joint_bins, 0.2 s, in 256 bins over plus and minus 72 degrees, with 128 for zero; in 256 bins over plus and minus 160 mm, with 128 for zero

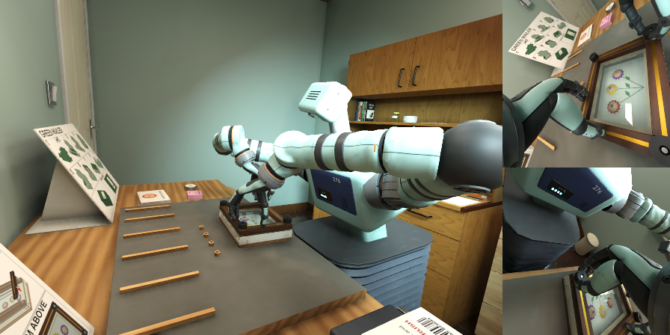R joints 106 60 -61 116 -76 89 103, 399 -49 897, 0 0 -100, -65 76 0, 14, tips 10 27 104, 21 53 105, 5 53 105. L joints 125 76 -87 127 -108 58 -159, 499 79 893, 1 0 -100, -66 75 -1, 60, tips 12 -2 104, 21 -75 105, 5 -76 105. Torso joints 84. Base. Camera 749 594 1131, -43 -88 -19, -90 43 5

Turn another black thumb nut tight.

127 134 130 136 125 115 154 2 128 128 128 128 128 128 128 128 128 128 128 128 128 128 128 128 181 129 128 128 128 128 128 128 128 128 128 128 128 128
